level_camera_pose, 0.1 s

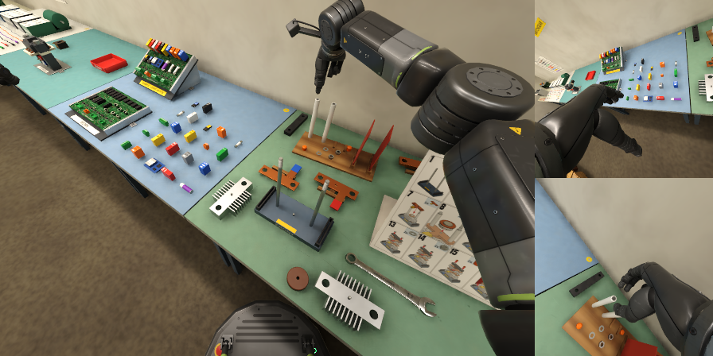R 161 339 631, 0 100 -1, 23 1 97, 32, tips 15 23 124, 24 70 126, 6 70 125, -10 40 66, -22 40 60. L -405 161 265, 0 100 0, 0 0 -100, 96, tips 15 12 123, 21 -106 124, 4 -106 125, -13 -107 122, -28 -104 102. Base. Head 0 48. Camera 560, 0 79 61, 100 0 0
R540585408500600499523501597032t500500500i500500500m500500500r500500500l500500500 L399540316500600500500500400096t500500500i500500500m500500500r500500500l500500500 B500500500 E500500

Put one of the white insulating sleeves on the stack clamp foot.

R541589409500600500523500597032r500501500 E501500
